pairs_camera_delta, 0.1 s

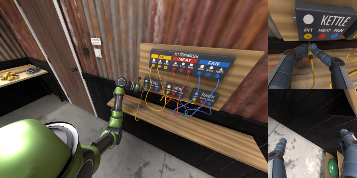R 379 579 531, 61 2 79, 66 -56 -49, 126, tips 0 -75 146, 12 74 147, -12 74 147. L 90 -3 762, 56 10 82, 77 29 -56, 0, tips 0 6 144, 12 2 142, -12 -13 147. Base. Head 27 34. Camera 1515, 0 -82 -57

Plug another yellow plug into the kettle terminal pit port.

R: position x=+0 y=+0 z=+0 thumb thumb_x=+0 thumb_y=+0 thumb_z=+0 index index_x=+0 index_y=+0 index_z=+0 middle middle_x=+0 middle_y=+0 middle_z=+0 | L: position x=+4 y=-5 z=+8 rotation rx=+1.6 ry=-0.1 rz=+0.3 thumb thumb_x=+0 thumb_y=-19 thumb_z=-10 index index_x=+0 index_y=+12 index_z=-8 middle middle_x=+0 middle_y=+33 middle_z=-21 | base forward=+0 left=+0 turn_left=+0.0
